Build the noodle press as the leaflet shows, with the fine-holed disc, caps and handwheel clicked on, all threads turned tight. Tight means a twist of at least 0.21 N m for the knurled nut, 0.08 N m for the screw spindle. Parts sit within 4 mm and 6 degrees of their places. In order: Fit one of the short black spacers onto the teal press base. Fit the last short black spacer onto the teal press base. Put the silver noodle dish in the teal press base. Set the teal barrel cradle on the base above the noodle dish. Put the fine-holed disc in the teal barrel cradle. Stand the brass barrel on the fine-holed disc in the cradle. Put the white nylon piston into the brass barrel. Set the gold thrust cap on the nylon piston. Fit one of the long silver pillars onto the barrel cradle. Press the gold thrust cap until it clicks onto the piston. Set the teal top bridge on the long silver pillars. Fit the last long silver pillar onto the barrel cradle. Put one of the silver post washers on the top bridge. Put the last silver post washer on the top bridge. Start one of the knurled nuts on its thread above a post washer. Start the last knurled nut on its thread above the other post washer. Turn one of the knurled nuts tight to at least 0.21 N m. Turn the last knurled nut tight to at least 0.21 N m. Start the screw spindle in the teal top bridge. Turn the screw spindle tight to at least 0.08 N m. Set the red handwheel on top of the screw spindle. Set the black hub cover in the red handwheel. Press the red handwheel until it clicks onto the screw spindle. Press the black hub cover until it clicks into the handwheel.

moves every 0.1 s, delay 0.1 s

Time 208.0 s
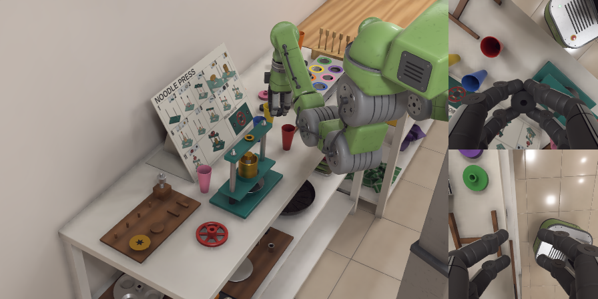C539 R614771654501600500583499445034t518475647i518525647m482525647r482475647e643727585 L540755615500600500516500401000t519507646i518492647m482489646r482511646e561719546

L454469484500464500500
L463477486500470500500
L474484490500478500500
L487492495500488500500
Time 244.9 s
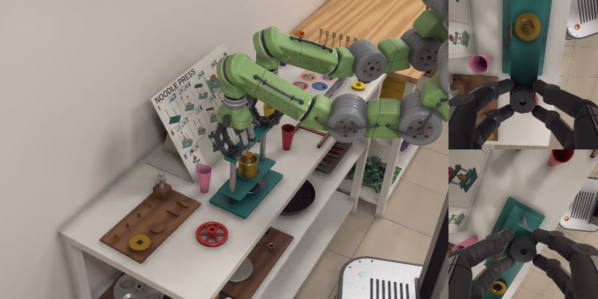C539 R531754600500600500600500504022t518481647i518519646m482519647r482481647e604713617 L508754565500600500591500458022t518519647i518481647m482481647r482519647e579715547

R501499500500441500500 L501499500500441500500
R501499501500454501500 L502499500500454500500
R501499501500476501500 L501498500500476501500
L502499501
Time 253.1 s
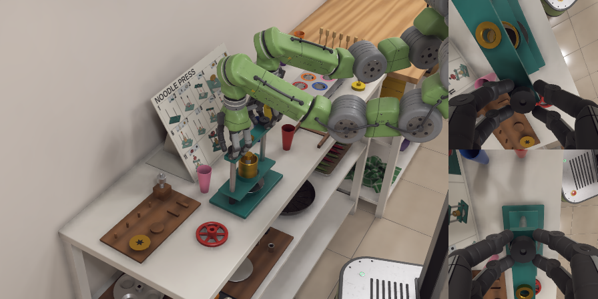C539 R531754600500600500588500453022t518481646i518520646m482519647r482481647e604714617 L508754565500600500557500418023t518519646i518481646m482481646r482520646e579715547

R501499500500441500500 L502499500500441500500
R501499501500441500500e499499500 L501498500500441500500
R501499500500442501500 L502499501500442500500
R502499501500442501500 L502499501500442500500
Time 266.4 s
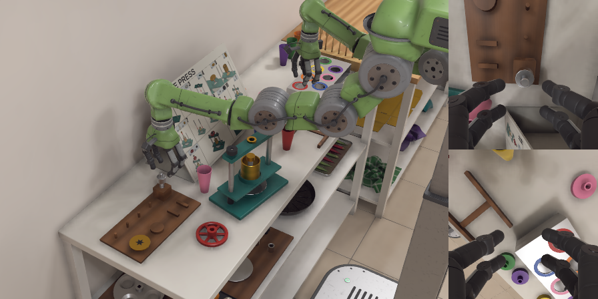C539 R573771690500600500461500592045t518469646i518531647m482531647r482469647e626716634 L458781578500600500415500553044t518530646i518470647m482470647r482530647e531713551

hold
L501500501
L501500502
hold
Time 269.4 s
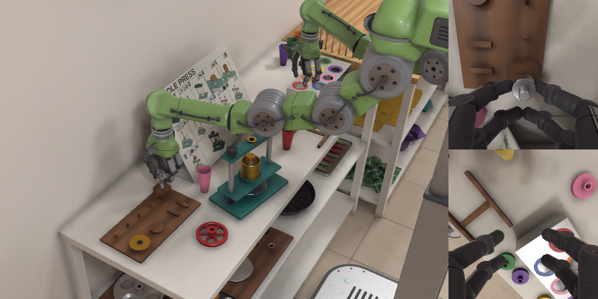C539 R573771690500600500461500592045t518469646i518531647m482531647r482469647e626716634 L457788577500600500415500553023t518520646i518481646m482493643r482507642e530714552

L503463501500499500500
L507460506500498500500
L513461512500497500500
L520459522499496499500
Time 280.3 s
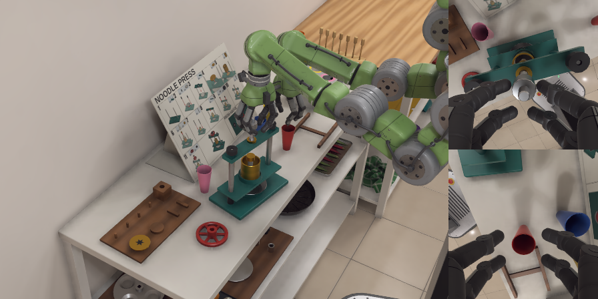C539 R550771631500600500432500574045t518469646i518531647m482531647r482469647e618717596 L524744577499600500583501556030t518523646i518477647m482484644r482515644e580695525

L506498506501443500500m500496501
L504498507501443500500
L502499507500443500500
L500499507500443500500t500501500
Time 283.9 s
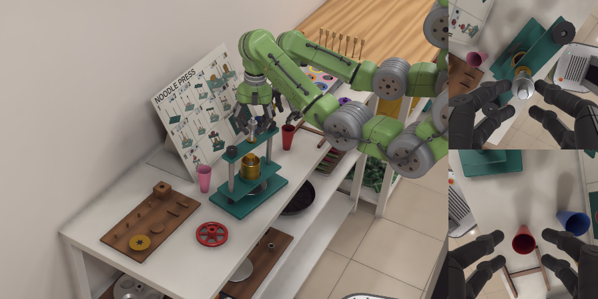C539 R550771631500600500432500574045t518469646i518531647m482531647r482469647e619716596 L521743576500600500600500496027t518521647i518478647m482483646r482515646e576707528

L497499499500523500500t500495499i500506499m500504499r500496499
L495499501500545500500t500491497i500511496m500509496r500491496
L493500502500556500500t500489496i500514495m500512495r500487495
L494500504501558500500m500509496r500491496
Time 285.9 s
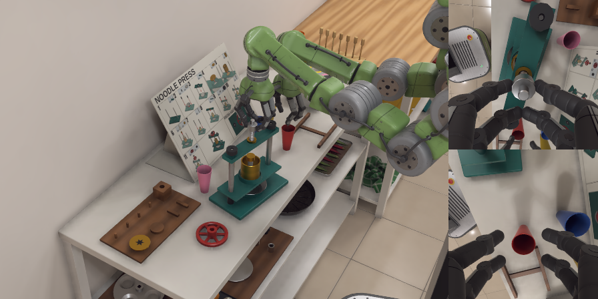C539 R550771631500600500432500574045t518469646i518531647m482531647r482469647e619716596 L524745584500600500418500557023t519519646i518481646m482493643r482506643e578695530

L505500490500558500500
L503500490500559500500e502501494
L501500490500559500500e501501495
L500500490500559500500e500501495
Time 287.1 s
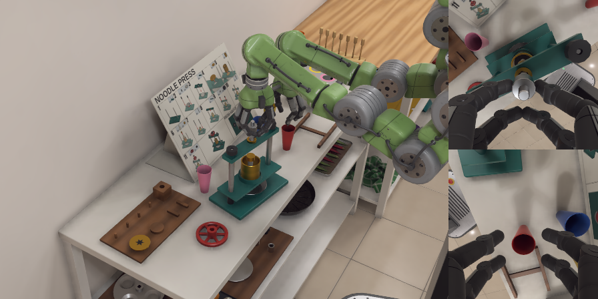C539 R550771631500600500432500573045t518469646i518531647m482531647r482469647e618718596 L522746576500600500595500531023t519519647i518481646m482493643r482506643e580695525

hold
Lt500492498i500510497m500503499r500497499
Lt500497499i500504499m500501500r500499500
Lt500501500i500499500m500499500r500501500
Lt500501500i500499500m500499500r500501500
Lt500502500i500498500m500498500r500502500
Lt500502500i500498500m500497500r500503500
Lt500504500i500497500m500496500r500504500
Lt500502499m500492501r500509501
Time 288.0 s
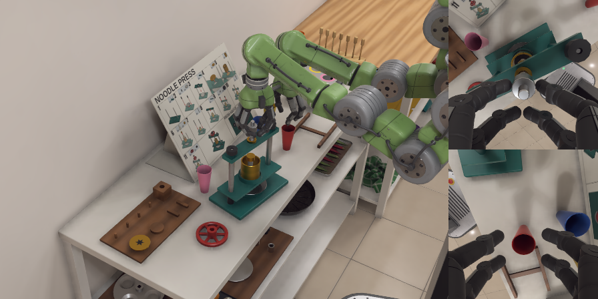C539 R550771631500600500432500574045t518469646i518531647m482531647r482469647e618718596 L522746576500600500595500531029t519522647i518478647m482490643r482508643e580695525

Lt500500499i500500499m500491502r500511502
L503499500500488501500t500499500i500501500m500491503r500510503
L506499502500465501500r500507502
L507499503500448500500m500496501
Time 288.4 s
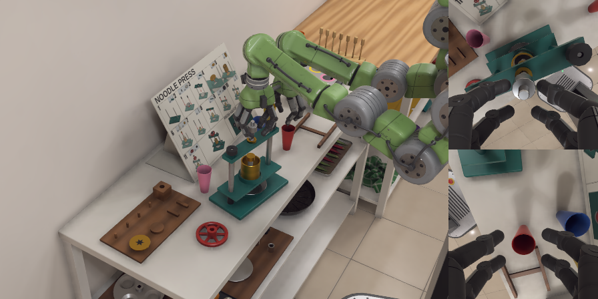C539 R550771631500600500432500574045t518469646i518531647m482531647r482469647e618718596 L523746576500600500590500543031t519523646i518477647m482480646r482520646e580695525

L507499505500442500500
L506499506500441500500r500502500
L504500507501441500500
L502500507501441500500
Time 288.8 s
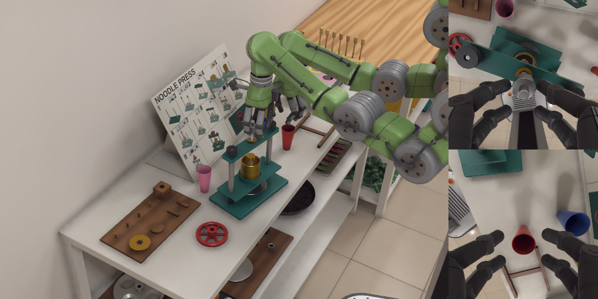C539 R550771631500600500432500574045t518469646i518531647m482531647r482469647e618718596 L525746579500600500530500596030t519523647i518477647m482477646r482522646e580699527

L501499508500441500500
L499499507500442500500
L497499507500442500500
L495499505500441500500
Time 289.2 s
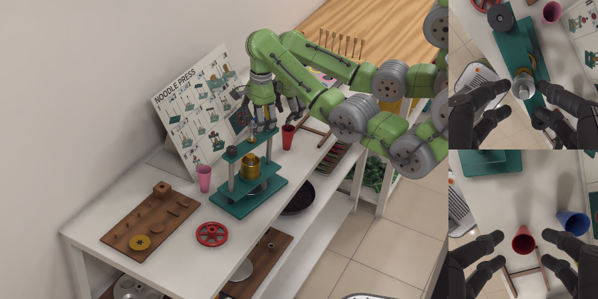C539 R550771631500600500432500574045t518469646i518531647m482531647r482469647e618718596 L525746583500600500448500585030t519523647i518477647m482477646r482523646e579703530

L493499504500441500500
L493500502500442500500
Re500493500 L492499500500442501500
L492499498500441501500
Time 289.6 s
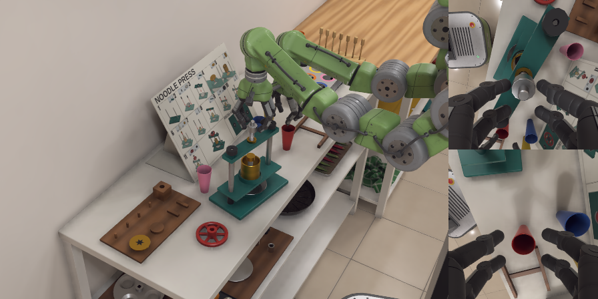C539 R550771631500600500432500574045t518469646i518531647m482531647r482469647e618718596 L522746585500600499402500518030t519523647i518477647m482477646r482523646e575705533

L493499497501441500500
L494499495501441500500
L494498493500441500500
L495499492500441500500
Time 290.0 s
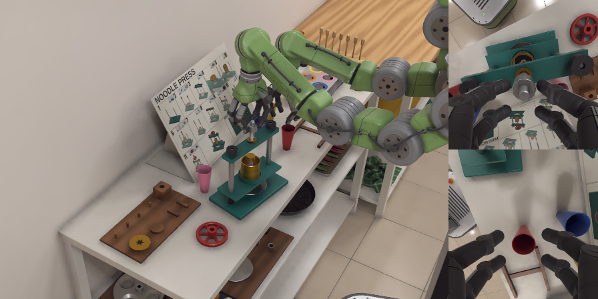C539 R550771631500600500432500573045t518469646i518531647m482531647r482469647e619716596 L518746584500600500422500438030t519523647i518477647m482477646r482523646e573708534

L496499491500441500500
L498499490500442500500
L500499490500442500500
L503499489500442500500
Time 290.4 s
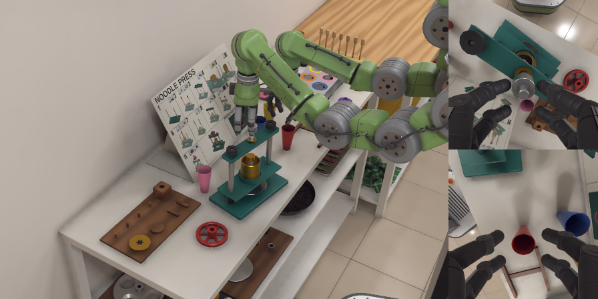C539 R550771631500600500432500574045t518469646i518531647m482531647r482469647e619716596 L517746581500600500495500400030t519523647i518477647m482477646r482523646e571710533

L504499489500441500500
L506499491500441500500
L507499492500442500500
L509499494500442500500
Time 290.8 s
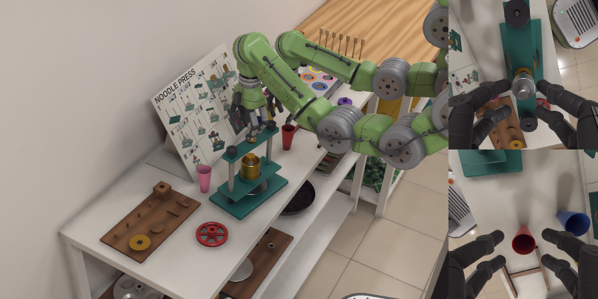C539 R550771631500600500432500574045t518469646i518531647m482531647r482469647e619716596 L518746577500600500572500430030t519523647i518477647m482477646r482523646e572712530

L509499495500441500500
L508499497500453500500
L505499498500476500500
L502499498
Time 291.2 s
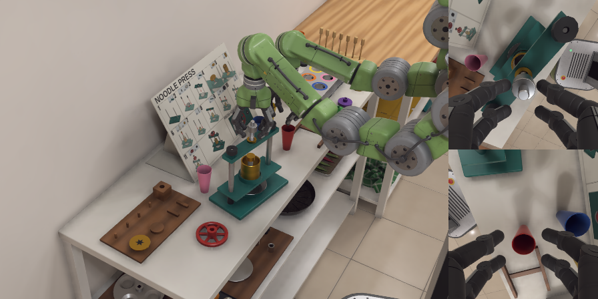C539 R550771631500600500432500574045t518469646i518531647m482531647r482469647e619716596 L521746576500600500600500495030t519523647i518477647m482477646r482523646e575711528

hold
hold
Lt500494500i500506500m500505501r500495501
Lt500490500m500510501r500490501
Lt500495500i500506500m500505500
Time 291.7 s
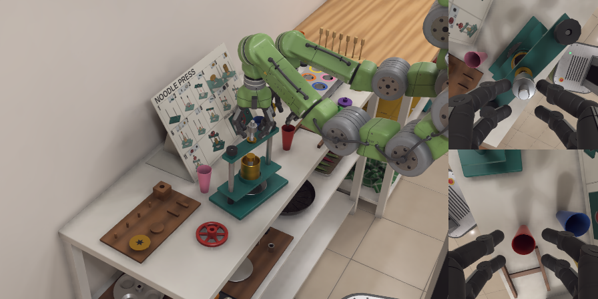C539 R550771631500600500432500574045t518469646i518531647m482531647r482469647e619716596 L521746576500600500600500497028t519522647i518478647m482478647r482522646e575711528

Re499501501 Lt500501499i500501499m500506499e500496499
Lt500495498i500507498m500504498r500497498
L500500499500504500500t500490497i500512496m500509497r500493496
L497500500500523500500t500486496i500517494m500513495r500489494
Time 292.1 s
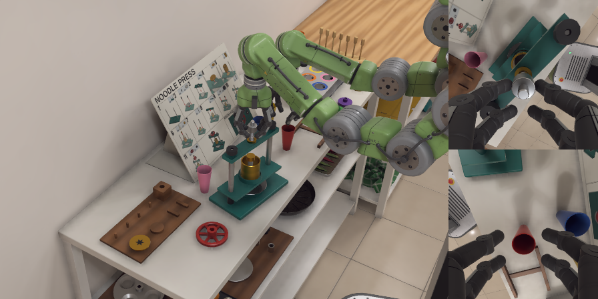C539 R550771631500600500432500574045t518469646i518531647m482531647r482469647e619716596 L521746576500600500600500496025t519520647i518480647m482486646r482513647e576710528

L494500501500545500500
L493500502500556500500m500506497r500495498
L493500504501559500500t500488496
L495500506501559500500
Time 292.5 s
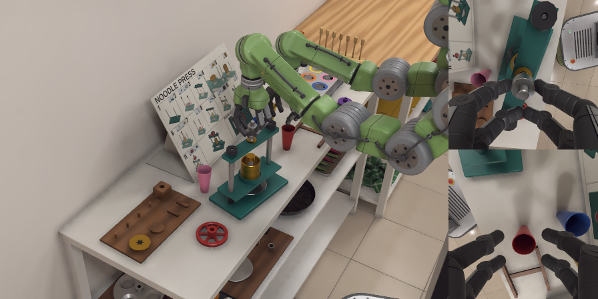C539 R550771631500600500432500574045t518469646i518531647m482531647r482469647e619716596 L519746576500600500584500446022t519518647i518480647m482494643r482507643e574708529

L497500507500559501500
L499500507500558501500
L500500508500558500500
L502500508500558500500
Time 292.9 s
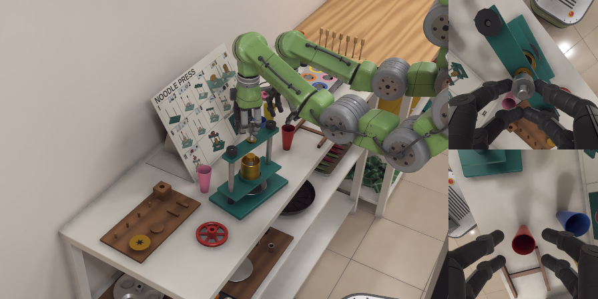C539 R550771631500600500432500574045t518469646i518531647m482531647r482469647e619716596 L517747579500600500515500401022t519518647i518480647m482494643r482507643e573703530

L505500507500559500500
L506500506501559500500
L508500505501558500500
L509500503500558500500
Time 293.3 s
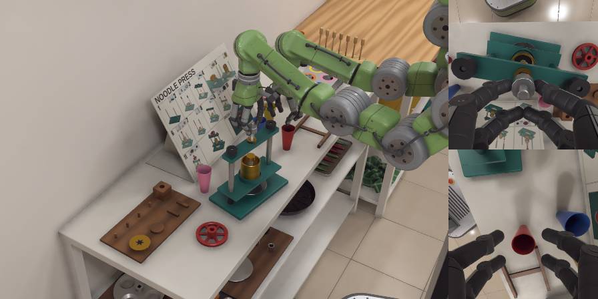C539 R550771631500600500432500574045t518469646i518531647m482531647r482469647e619716596 L517747583500600500436500424022t519519647i518480647m482494643r482507643e574699532

L510500502500558500500
L510500500500558500500
L511500498500559500500
L510500496500559500500
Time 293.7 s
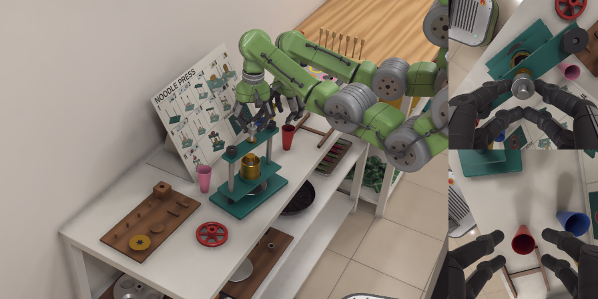C539 R550771631500600500432500574045t518469646i518531647m482531647r482469647e619716596 L521748585500600500400500497022t519519647i518480647m482494643r482507643e576697532

L509500494500559500500
L508500492500558500500e505501494
L507500491500558500500e504505494
L505500490500558500500e503505494
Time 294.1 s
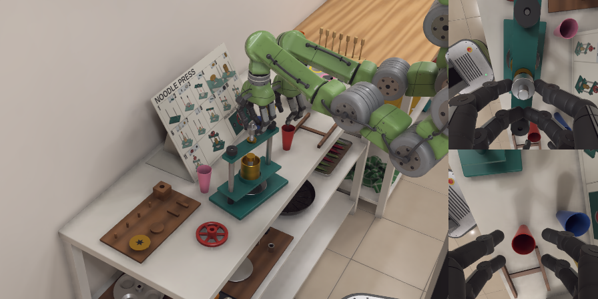C539 R550771631500600500432500574045t518469646i518531647m482531647r482469647e619716596 L524748583500600500432500573022t519519647i518480647m482494643r482507643e579696529

L503500489500559500500
L501500489500559500500e501501495
L499500489500559500500e500501496
L497500490500559500500e498502497
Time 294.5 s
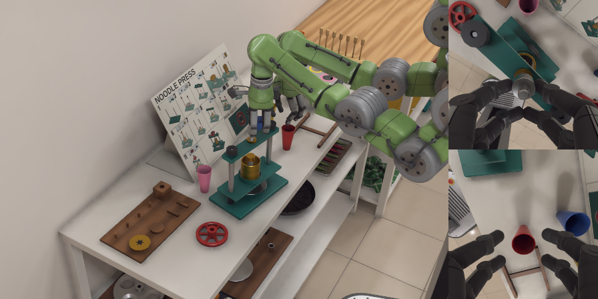C539 R550771631500600500432500574045t518469646i518531647m482531647r482469647e619716596 L526748580500600500509500600022t519519647i518481647m482494643r482507643e581697527

L496500491500559500500
L494500492500559501500e497497498
L494500494500555501500e496497499
L496500496500535500500
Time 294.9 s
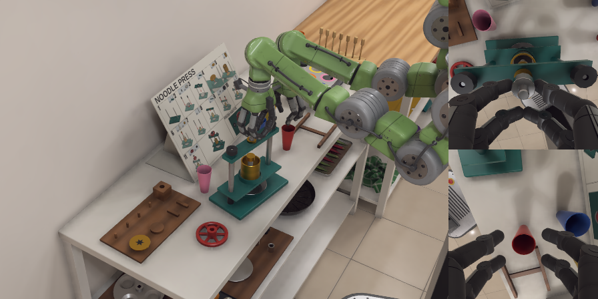C539 R550771631500600500432500574045t518469646i518531647m482531647r482469647e618717596 L524749577500600500581500559022t519519647i518481647m482494643r482507643e581696525

L499499498500514500500
L500499498
hold
Lt500491497i500512496m500503499r500497499
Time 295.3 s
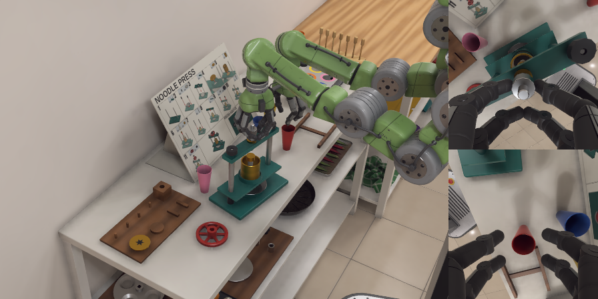C539 R550771631500600500432500574045t518469646i518531647m482531647r482469647e618716596 L523749576500600500595500530022t519519647i518481647m482494643r482507643e580696525

Lt500497499i500504499m500501500r500499500
Lt500501500i500499500m500499500r500501500
Lt500501500i500499500m500499500r500501500
Lt500501500i500498500m500498500r500502500
Lt500502500i500498500m500497500r500503500
Lt500504500i500495500m500492501r500508501
Lt500504499i500498500m500489502r500510502
Lt500501499i500500499m500489502r500510502
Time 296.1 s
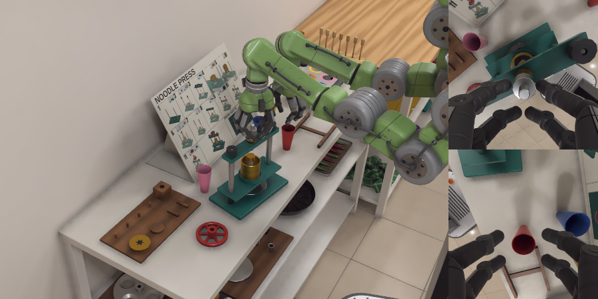C539 R550771631500600500432500574045t518469646i518531647m482531647r482469647e618716596 L522749576500600500595500531030t519523648i518477647m482490644r482511643e580696525

L502499499500496500500t500499499m500492502r500507502
L505499501500476500500r500505502
L507500503500455500500m500497501r500503501
L508500505500444500500
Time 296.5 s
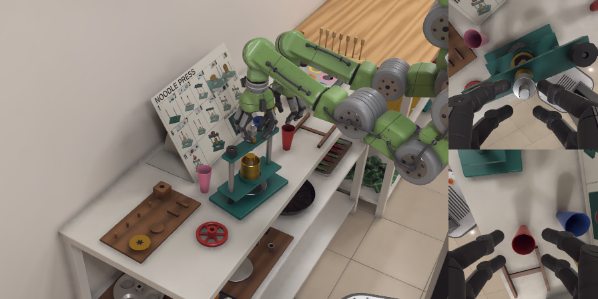C539 R550771631500600500432500574045t518469646i518531647m482531647r482469647e619716596 L523749576500600500590500543031t519524647i518477646m482479646r482521646e580696525

L507499506500442500500t500499500
L505499506500441500500
L503499507500441500500
L501499507500441500500
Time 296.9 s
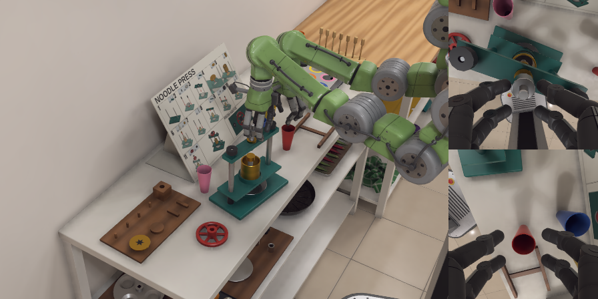C539 R550771631500600500432500574045t518469646i518531647m482531647r482469647e619716596 L525749579500600500529500596030t519523646i518477646m482478647r482523646e581701527

L499499508500441500500
L497499507500442500500
L496499506501442501500
L495499504500441501500
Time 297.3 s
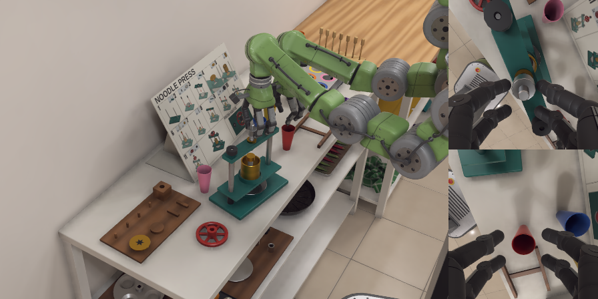C539 R550771631500600500432500574045t518469646i518531647m482531647r482469647e619716596 L525749583500600500448501586030t519523646i518477646m482478647r482523646e578704530

L494499503500441500500
L492499501501441500500
L492499500501441500500
L492499498500441500500
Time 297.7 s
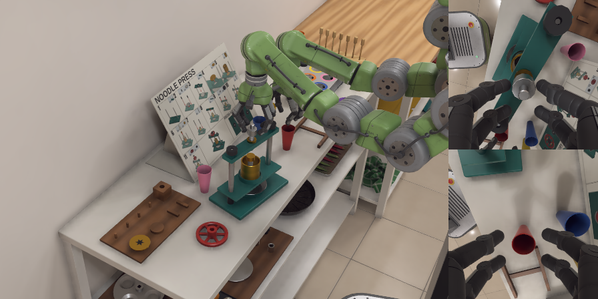C539 R550771631500600500432500574045t518469646i518531647m482531647r482469647e619716596 L522749585500600500402500517030t519523646i518477646m482478647r482523646e576707533

L493499496500441500500
L494499494500442500500
L494499492500442500500
L496499491500441500500
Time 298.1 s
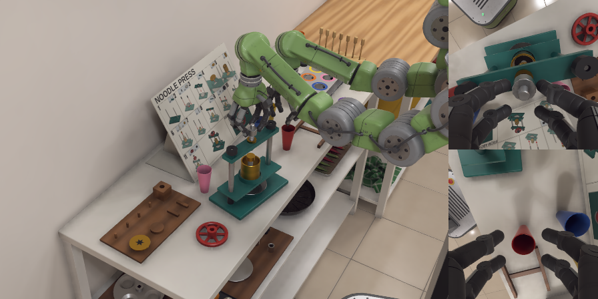C539 R550771631500600500432500574045t518469646i518531647m482531647r482469647e619716596 L518749584500600500422500438030t519523646i518477646m482478647r482523646e573709533

L497499490500441500500
L499499490500441500500
L501499490500442500500
L503499490500442500500
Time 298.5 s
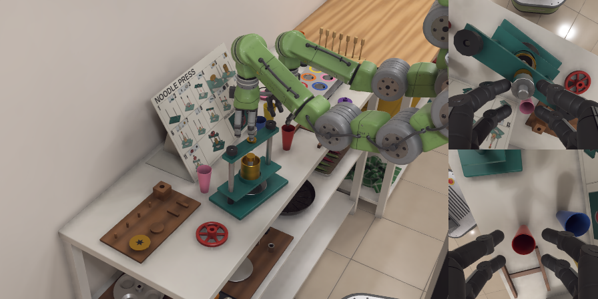C539 R550771631500600500432500574045t518469646i518531647m482531647r482469647e619716596 L517749580500600500495500400030t519523646i518477646m482478647r482523646e571711532

L505499490500441500500
L507499491500441500500
L508499493500441500500
L509499494500442500500
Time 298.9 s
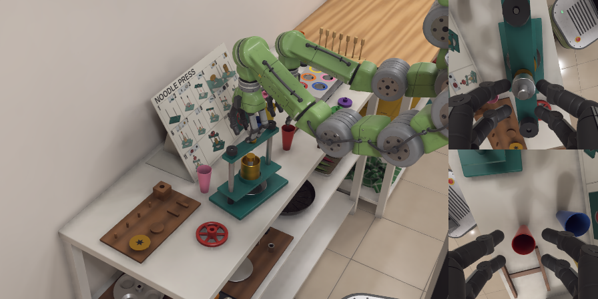C539 R550771631500600500432500574045t518469646i518531647m482531647r482469647e619716596 L518749577500600500572500430030t519523646i518477646m482478647r482523646e573714530

L509499496500446500500
L507499497500465500500
L503499498500486500500
hold
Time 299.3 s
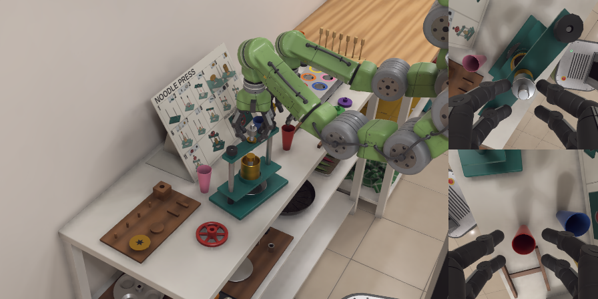C539 R550771631500600500432500574045t518469646i518531647m482531647r482469647e619716596 L521749576500600500600500494030t519523646i518477646m482478647r482523646e575714528

hold
L501500499500500500500t500498500i500502500m500503500r500498500
Lt500492500i500508500m500505500r500492500
Lt500495500i500510500m500505500r500495500
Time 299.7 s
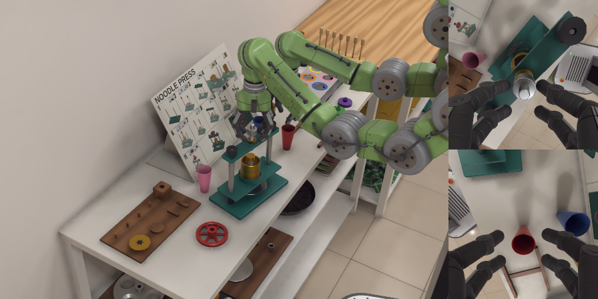C539 R550771631500600500432500574045t518469646i518531647m482531647r482469647e619716596 L521749576500600500600500497029t519522646i518477646m482478647r482523646e575714528

Lt500501500i500501500m500505500r500495500
L501499498i500499499m500505500r500495500
L501499498500504500500t499495499i500506498m500503499r500497499
L498499499500524500500t499491498i500512497m500507497r500493497
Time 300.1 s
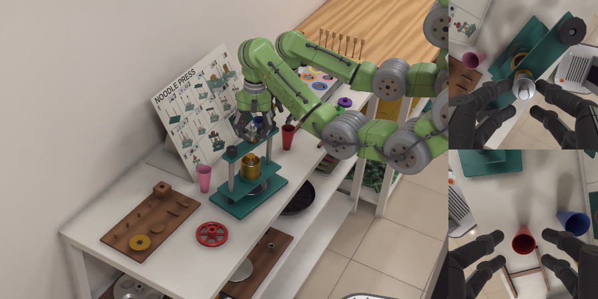C539 R550771631500600500432500574045t518469646i518531647m482531647r482469647e619716596 L521749576500600500600500497026t519522647i518479647m482484647r482516647e575714528

L495500501500545500500t500488496i500517494m500511495r500489495
L493500502500556500500t500489496i500518494
L494500504500558500500
L495500505500559500500
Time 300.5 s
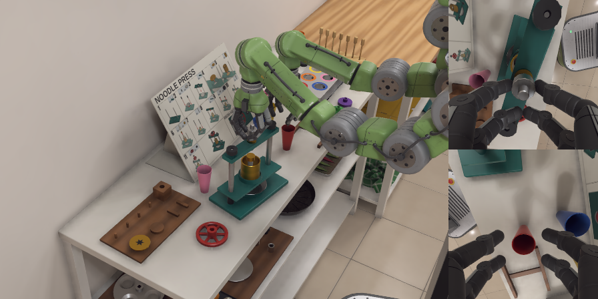C539 R550771631500600500432500574045t518469646i518531647m482531647r482469647e619716596 L519749576500600500584500446023t518519647i518481647m482493643r482507643e574712529

L497500506501559500500
L499500507501559500500
L500500507500559500500
L502500507500559501500
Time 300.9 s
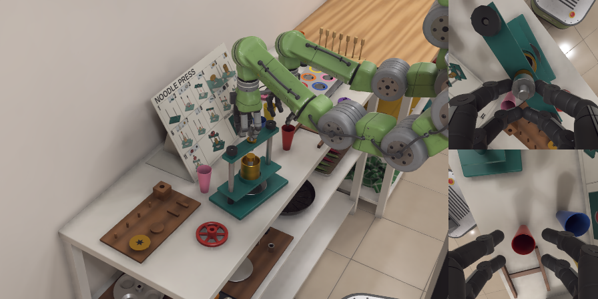C539 R550771631500600500432500574045t518469646i518531647m482531647r482469647e619716596 L517750580500600500515500401022t518519647i518481647m482493643r482506643e573708530

L504500507500559501500
L506500506500558500500
L507500505500558500500
L508500503500559500500
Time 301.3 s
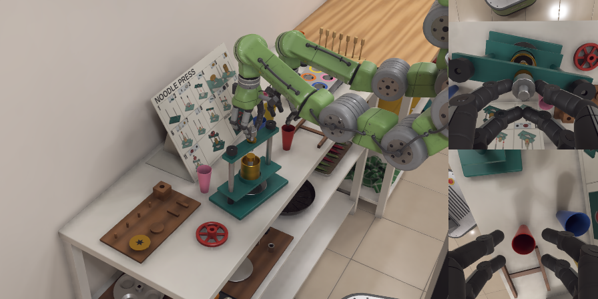C539 R550771631500600500432500574045t518469646i518531647m482531647r482469647e619716596 L518750583500600500436500423022t518519647i518481647m482493643r482506643e573704532

L509500502500559500500
L510500500500558500500
L510500498500559500500
L510500496500559500500
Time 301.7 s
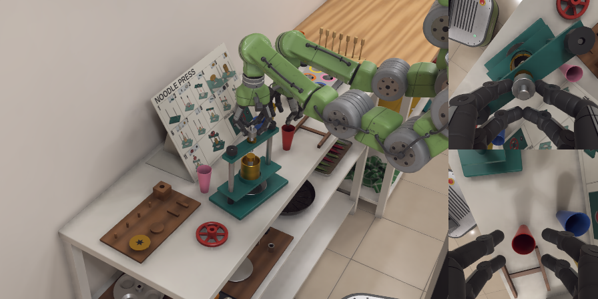C539 R550771631500600500432500574045t518469646i518531647m482531647r482469647e619716596 L521750585500600500400500497023t518519647i518481647m482493643r482506643e576702532

L509500494500559500500
L508500493500559500500
L507500492500559500500
L505500490500558500500
